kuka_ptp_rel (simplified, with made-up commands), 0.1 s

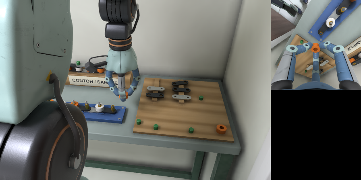R joints 5 15 126 1 32 -14, 368 -32 936, 0 0 -100, 99 16 0, 20, tips 0 -19 146, 16 9 146, -16 9 146. Torso joints 285. Base. Camera -169 -153 1326, 81 13 -57, 15 -99 -1

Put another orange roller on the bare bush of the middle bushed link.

PTP_REL {A1 -3.49, A2 0.20, A3 0.16, A4 -0.83, A5 -0.40, A6 5.91}
GRIP(5.5)
